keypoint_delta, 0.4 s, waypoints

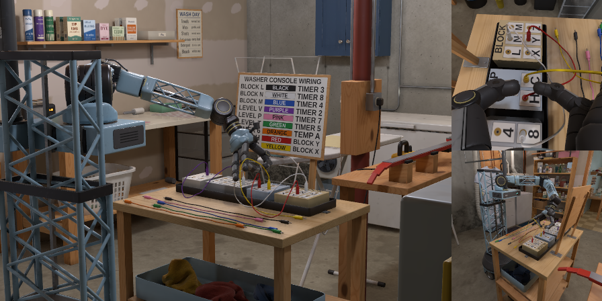R 132 477 2451, 54 73 -41, -63 3 -78, 20, tips 0 -23 158, 30 124 157, 0 21 160, -30 124 157. Base. Camera 607, 0 16 99, 100 1 0

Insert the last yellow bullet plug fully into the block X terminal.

R514413477428553574433557581t500500500i500500500m500500500r500500500 B500500500
